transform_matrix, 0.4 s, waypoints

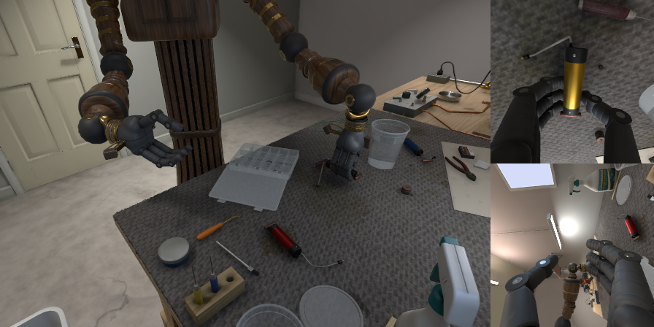R 691 85 263, 38 93 0, 0 0 -100, 44, tips 0 -32 145, 23 30 146, 0 30 146, -23 30 146. L 532 553 49, 0 1 -100, -62 78 0, 22, tips 0 21 144, 23 -19 147, 0 -19 147, -23 -19 147. Camera 1251 217 543, -85 2 -53, 5 100 -4
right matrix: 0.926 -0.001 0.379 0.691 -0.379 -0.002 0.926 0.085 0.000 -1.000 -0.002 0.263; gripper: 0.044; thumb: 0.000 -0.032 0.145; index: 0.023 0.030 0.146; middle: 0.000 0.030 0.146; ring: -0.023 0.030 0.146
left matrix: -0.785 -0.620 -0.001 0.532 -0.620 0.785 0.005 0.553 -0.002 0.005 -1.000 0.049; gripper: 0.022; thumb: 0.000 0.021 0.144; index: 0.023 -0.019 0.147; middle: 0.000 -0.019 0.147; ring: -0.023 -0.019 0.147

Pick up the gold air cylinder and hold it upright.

right matrix: 0.925 -0.001 0.379 0.691 -0.379 -0.002 0.925 0.086 0.000 -1.000 -0.002 0.264; thumb: 0.000 -0.031 0.145
left matrix: -0.722 -0.691 -0.001 0.541 -0.691 0.722 0.000 0.533 0.001 0.001 -1.000 0.119; gripper: 0.008; thumb: 0.000 0.001 0.135; index: 0.023 -0.008 0.143; middle: 0.000 -0.008 0.143; ring: -0.023 -0.007 0.143
